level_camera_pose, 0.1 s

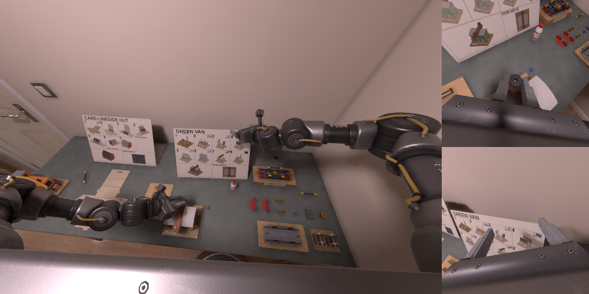R 100 476 513, -33 50 80, 92 0 38, 94. L -186 684 253, 55 70 45, 64 0 -77, 25. Base. Camera 806, 0 76 65, 100 0 0
R525619378467550580592500538094 L453671313555570545564500423025 B500500500

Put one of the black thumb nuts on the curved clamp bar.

L453672313555570545564500423000
